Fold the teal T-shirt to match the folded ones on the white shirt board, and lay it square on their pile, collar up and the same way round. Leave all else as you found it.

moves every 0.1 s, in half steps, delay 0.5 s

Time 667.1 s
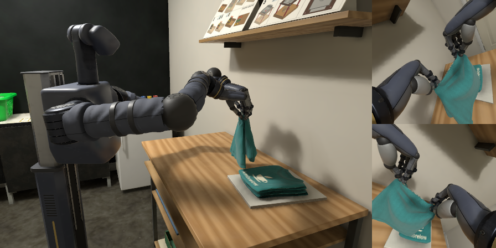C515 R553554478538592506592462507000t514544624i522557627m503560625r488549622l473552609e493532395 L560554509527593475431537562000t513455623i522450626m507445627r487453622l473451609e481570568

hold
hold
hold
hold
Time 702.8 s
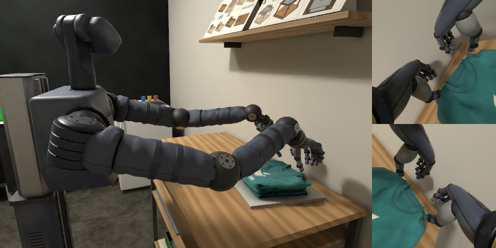C515 R606594451525597506576476561036t515521624i521572625m504573625r487572622l472575610e518565380 L602595482525597506405524522036t515479624i521428625m504428625r487427622l472425609e492564509

R499508502499500502500 L498508499499500502500
R499516502498500504500 L499514497498500504500
R498520504500500504500 L502520496500500504500
R498522504500500504500 L502522496500500504500
R499522502498500504500 L502522496498500504500
R499524502498500504500 L502522496498500504500
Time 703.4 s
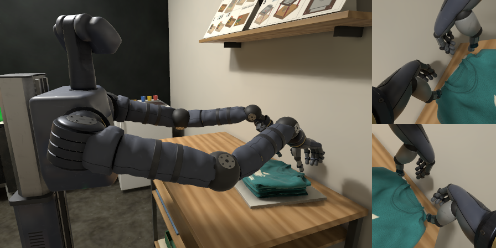C515 R606594451525597506576476561036t515521624i521572625m504573625r487572622l472575610e518565381 L602595482525597506405524522036t515479624i521428625m504428625r487427622l472425609e492564509

R498524504498500504500 L502522496498500504500
R498520504500500504500 L502520496500500504500
R499518502500500504500 L502516496
R497512501 L499510497499500502500
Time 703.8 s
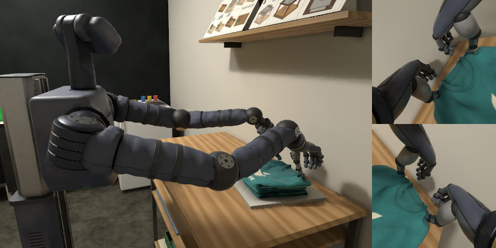C515 R606599452522597505577479561036t515521624i521572625m504573625r487572622l472575610e517566383 L602600481522597505405521522036t515479624i521428625m504428625r487427622l472425609e492565507

L498506499
hold
hold
hold
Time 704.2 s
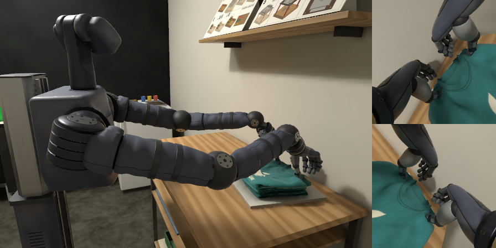C515 R606603453519598505577482561036t515521624i521572625m504573625r487572622l472575610e517566385 L602604480519598505404518521036t515479624i521428625m504428625r487427622l472425609e493565504

Rt500505500i500496500m500495500r500494500l500496500 Lt500495500i500504500m500505500r500506500l500506500
R500500500
Rt500505500i500496500m500495500r500494500l500496500 Li500504500m500505500r500506500l500506500
Rt500504500i500496500m500495500r500494500l500495500 Lt500496500i500505500m500505500r500506500l500505500
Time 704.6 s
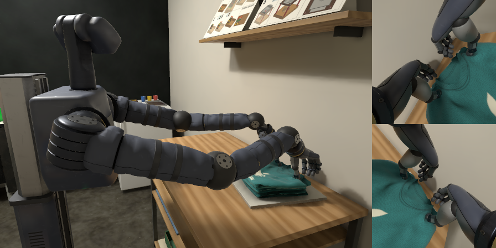C515 R606604453519598504577483561036t515521624i521572625m504573625r487572622l472575610e517567385 L602605480519598504404517521036t515479624i521428625m504428625r487427622l472425609e493566503

Rt500504500i500496500m500495500r500494500l500495500 Lm500505500r500506500l500505500
Rt500504500i500496500m500495500r500494500l500495500 Lt500497500i500505500m500505500r500506500l500505500
Rt500504500i500496500m500495500r500494500l500494500 Lt500496500i500505500m500505500r500506500l500505500
Rt500504500i500496500m500495500r500494500l500494500 Lt500496500i500505500m500505500r500506500l500505500
Rt500504500i500496500m500495500r500494500l500494500 Lt500496500i500505500m500505500r500506500l500505500
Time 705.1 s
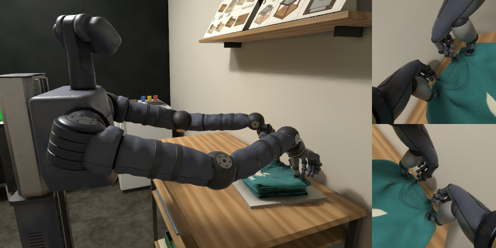C515 R606604453519598504577483561026t515526624i521567625m504567625r487565622l472570610e517567385 L602605480519598504404517521025t515474624i521433625m504434625r487434622l472432609e493566503

Rt500504500i500495500m500495500r500494500l500494500 Lt500496500i500505500m500505500r500506500l501505500
Rt500505500i500495500m500495500r500494500l500494500 Lt500496500i500505500m500505500r500506499l501505500
Rt500505500i500495500m500495500r500494499l501494500 Lt500496500i500505500m500505500r500506499l500505500
Rt500505500i500495500m500495500r500495499l501494500 Lt500495500i500506500m500505500r500506500l500504500
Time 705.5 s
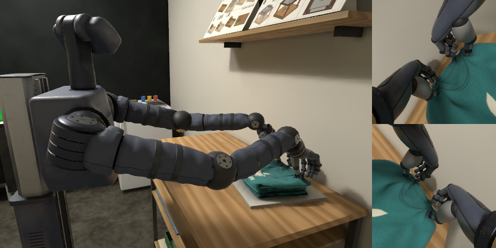C515 R606604453519598504577483561015t515531624i521562625m504560625r487557622l472562610e517567385 L602605480519598504404517521015t515470624i521439625m504440625r487442622l472439609e493566503

Rt500505500i500495500m500494500l501494499 Lt500495500i500506500m500506500l500505500
Rt500505500i500495500m500494500 Lt500495500i500506499m500506500r500502500l500505500
Rt500506500i500494499 Lt500495500i500506498
Rt500507499i500493498l500499500 Lt500495500
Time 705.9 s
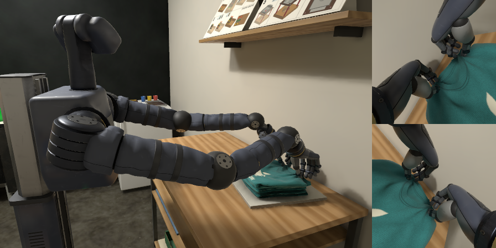C515 R606604453519598504577483561004t515536624i521557625m504554626r487550622l472555610e517567385 L602605480519598504404517521005t515465624i521444626m504446626r487449621l473445609e493566503

Rt500508499 Lt500494500
Rt501512496i499493497m500497498 Lt500493499
Rt503527488i498485494m501493496 Lt501490497i499503499m500503498
Rt506539478i497477490m501489494 Lt503476489i498512495m501507496
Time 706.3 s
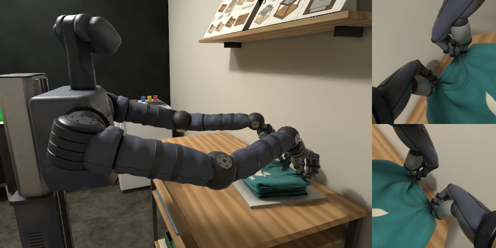C515 R606604453519598504577483561000t515539625i521553626m504548626r487547621l473549609e517567385 L602605480519598504404517521000t515461625i522450625m504452626r487453622l472451609e493566503

Rt507541475i498475488m501489493 Lt505464480i497519491m501511493
Rt507539477 Lt506462476i497522488m501512492
Ri497476488 Lt506464478
Rt506534479i497480489 Lt506466479
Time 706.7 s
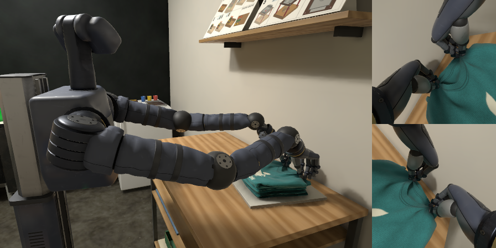C515 R606604453519598504577483561000t514541625i520552626m504547625r487547621l473549609e517567385 L602605480519598504404517521000t515458625i522450625m504452626r487453622l472451609e493566503

hold
hold
hold
hold
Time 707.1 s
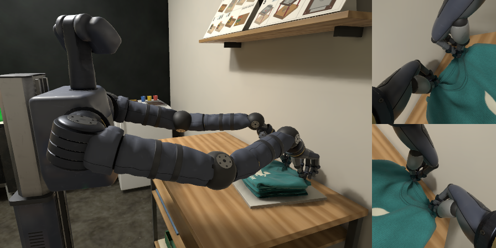C515 R606604453519598504577483561000t514548623i521548625m505549626r487547621l473549609e517567385 L602605480519598504404517521000t514452623i521449625m504452626r487453622l472451609e493566503

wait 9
R500492500 L498492499
R497486501 L498486499
R497480501 L497480501
R497478501 L496476500501500498500i497522489
R497474501501500498500 L496472500
R496474500 L495472502
R496474500t502503499i499498499m499499498r500504500l500502500 L496472500
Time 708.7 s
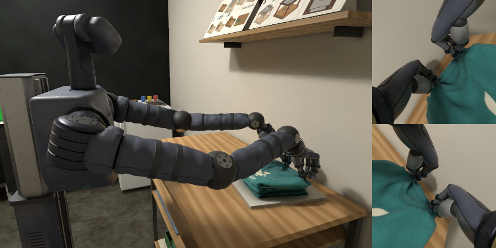C515 R605603453519598505577483561000t514548623i522548625m505549626r487547621l473549609e517566385 L602604480519598504404517521000t513452623i521450625m504452626r487453622l472451609e493565504

R497474501l500504500 L496476500
R497478503499500497500t503507498i498495498m499498498e505486493 L496478500501500498500t502501500i499502499m500499499r500496500l500496500e499488513
R497484501t504515493i498489495m500494497 L497484501
R497492501500500500500t503512494i499491496m500496497 L498490499t502497499i498504498m500500499
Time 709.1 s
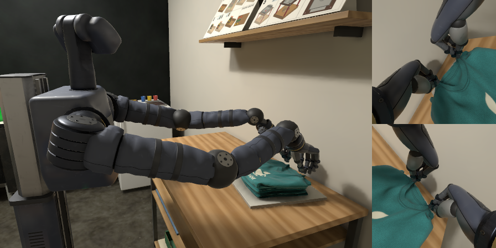C515 R605598453519598505577482561000t514548623i522548625m505549626r487547621l473549609e517565384 L601599480520598504404518521000t514452623i522450625m504452626r487453622l472451609e493564506

Rt502504498i500495498m500498499 Lt503483492i498512495m500504497
Rt502499499i500497499m500499499 Lt502485493i499511496m500504498
Rt501497500i500499500m500499500 Lt501493497i500506498m500501499
Lt500502500i499502499m500499500
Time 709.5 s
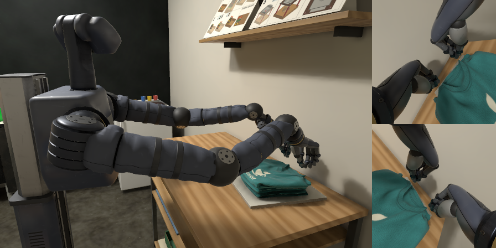C515 R604594454521598504577481561000t513548623i521551626m504551626r487551621l473553609e518563383 L601594480520598505404519521000t514455623i522448626m504451625r487450621l472448609e492562508

Lt500502500
Li499502499
R499498497500498500500t500497501i501502501m499503501r500502501l499502501 L500500500500504500500t500502500i501500500m499498501r500498500l500498501
R500498491499494497500t500486502i501511502m499511502r500510501l498511501 L500500500503510499500t500513502i501490502m499489502r500491501l497489501
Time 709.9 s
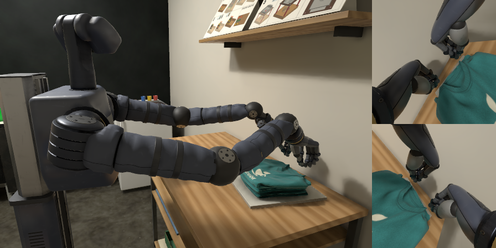C515 R604593454520598504577481561000t513546622i522551626m503551625r487551621l473553609e518563383 L601594480520598505404519521000t514453623i523449626m503450625r487449622l472447609e492562508

R499498487497488497500t500475501i502521501m499520501r500521501l499519501 L498502499505514498500t500524502i501480502m499477503r500480501l500480501
R501498483497486497500t500474501i500521501m500523500r501518500l501520500 L496502498506518496500t500525500i500478500m500479500r500477500l500480500
R499496482496484494500t501483500i499518500m501516499r501510499l501513499 L496502498508522497500t500517500i499482500m501485499r500485499l502486499
R498498480496482494500i498508499r500507499l501508499 L497502501508524497500t501508499i499493498r500493499l501493499
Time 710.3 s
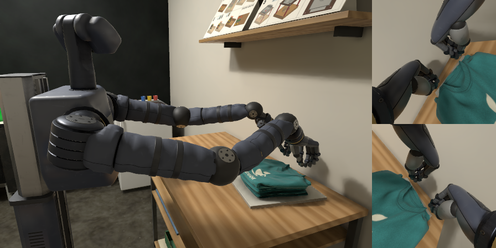C515 R604593454520598505577481561000t513545622i523551626m503551625r487551621l472553609e518563383 L601594480520598505404519522000t514455623i522448626m503449625r487449622l472447609e492562508

R499498478495480496500t501498500i498502498m501502499 L496502498508526497500t501502500i499498499l501497499
R500496476495480496500 L496504498509528495500i499501499
R500494476496478494500t500501500 L496504498511528496500
R498496475494478493500m500499500 L496504500511530496500i499501499m501501499
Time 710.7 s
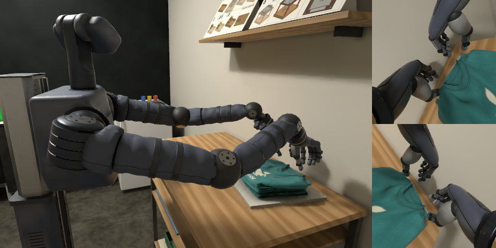C515 R604592450523597504570480569040t513519624i523574628m502574626r488571622l472574610e518563379 L600594480523597506409519536039t514480624i523426627m503427626r487426622l471425610e492562509

R499496473494478493500t501501501i500499500m501499500 L496502498511530496500t501499500
R498496475496478494500 L496504498510528498500
R500496476496480494500 L496502498510528498500
R499496478495480496500 L496502498509528495500
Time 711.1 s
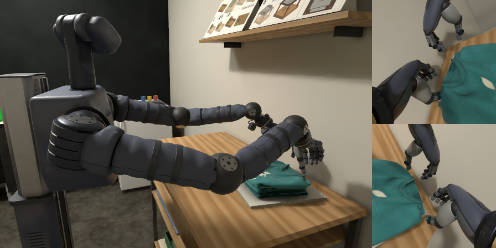C515 R604592445527596505556480581044t514517624i521576626m503576625r487575621l472578609e518564374 L600595480528596508420518557043t514483624i521424626m503424626r487425622l472422609e492563510

R498496480495482496500 L496502498509526495500
R500496480495484496500 L496504498508522497500
R501496483497484497500 L498500499505518498500
R500496485497486497500 L498500499505516498500
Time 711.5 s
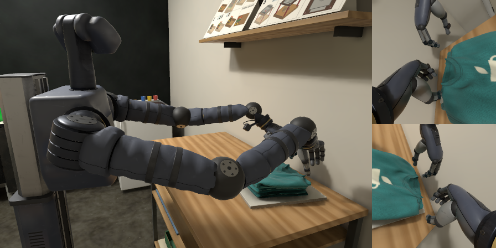C515 R604591440530595506543481588043t515518625i521575626m504576625r487575621l472578609e518564370 L599596480531595509433516572042t515482624i521425625m504425625r487425622l472422609e492562508

R500498491499492497500 L498502499505512498500
hold
R498500499
hold
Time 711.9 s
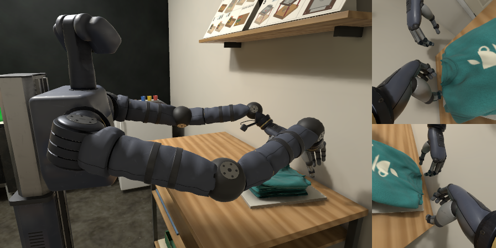C515 R604590436532594507531482594042t515518625i521575626m504576625r487575621l472578609e518564368 L599596479536593508446513583042t515482624i521425625m504425625r487425622l472422609e493561507

hold
hold
R500500500
L499500502
hold
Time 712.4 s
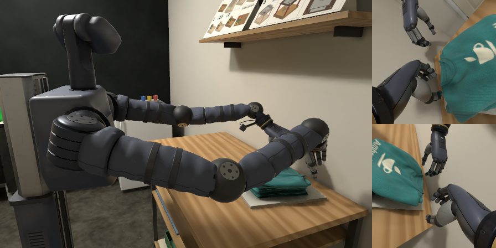C515 R604590435533594508527483595042t515518625i521575626m504576625r487575621l472578609e518564367 L599596479537593508451512586042t515482624i521425625m504425625r487425622l472422609e494560506

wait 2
L500506500502500501500
L498512499504500502500
L498516499506498502500
L496520498506498502500
L496522498506496501500
L496524498508496501500
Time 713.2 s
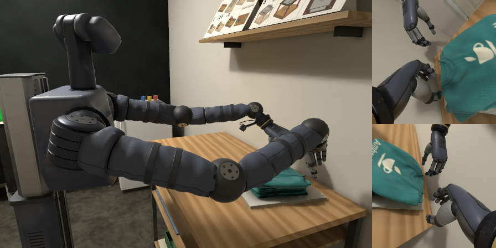C515 R604590435533594508527483595042t515518625i521575626m504576625r487575621l472578609e518564367 L599596479537593508451512586042t515482624i521425625m504425625r487425622l472422609e494560506

L498522499508498501500
L498522499506498501500
L498520499504498500500
L498516499504498502500
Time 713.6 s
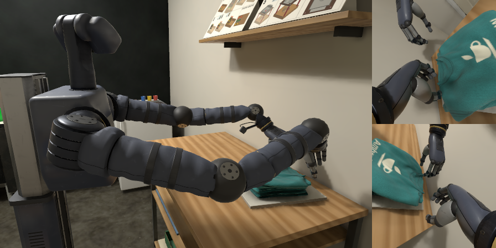C515 R604590435533594508527483595042t515518625i521575626m504576625r487575621l472578609e518564367 L598600479535593512450508586042t515482624i521425625m504425625r487425622l472422609e493562505

L498508499
hold
hold
Lt500500501
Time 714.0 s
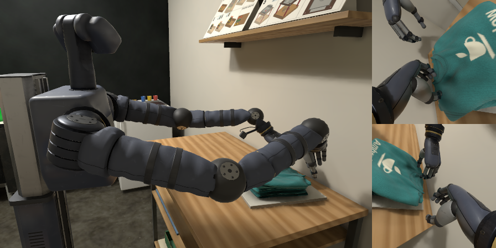C515 R604590435533594508527483595042t515518625i521575626m504576625r487575621l472578609e518564367 L598605479534592518448503585042t515482624i521425625m504425625r487425622l472422609e493564505

Lt500497500i500503500m500504500r500504500l500505500
Lt500496500i500504500r500505500l500506500
Lt500495500m500504500r500505500l500506500
Li500504500m500504500r500505500l500505500
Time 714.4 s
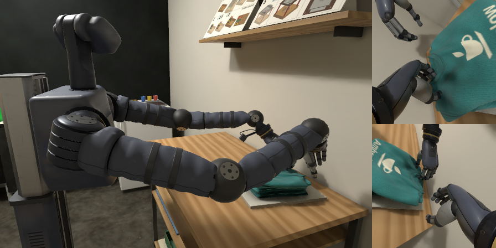C515 R604590435533594508527483595042t515518625i521575626m504576625r487575621l472578609e518564367 L597607479534592519447501585042t515482624i521425625m504425625r487425622l472422609e493564504

Lt500496500m500504500r500505500l500505500
Lt500496500i500504500m500504500r500505500l500505500
Lt500496500i500503500m500504500r500505500l500505500
Lt501496500i500503500m500504500r500505500l500505500
Lt501495500i500503500m500504500r500505500l500505500
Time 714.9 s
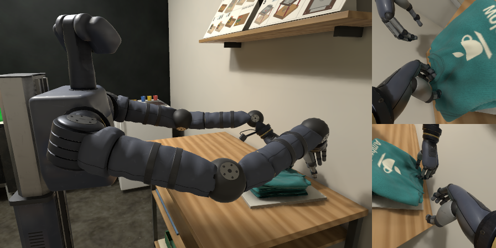C515 R604590435533594508527483595042t515518625i521575626m504576625r487575621l472578609e518564367 L597607479534592519447501585033t515478624i521429625m504430625r487430622l472429609e493564504

Lt500495500i500503500m500505500r500505500l500505500
Lt500495500i500503500m500505500r500505500l500505500
Lt500495500i500504500m500505500r500505500l501505500
Lt500495500m500505500r500505500l501505500
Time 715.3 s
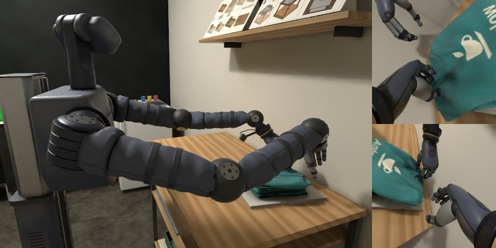C515 R604590435533594508527483595042t515518625i521575626m504576625r487575621l472578609e518564367 L597607479534592519447501585025t515474624i521433625m504435625r487437622l472436609e493564504

Lt500495500i500504500m500505500r500505500l500505500
Lt500495500i500504500m500505500r500505500l500505500
Lt500494500i500504500m500505500r500505500l500505500
Lt500494500i500504500m500505500r500506500l500505500
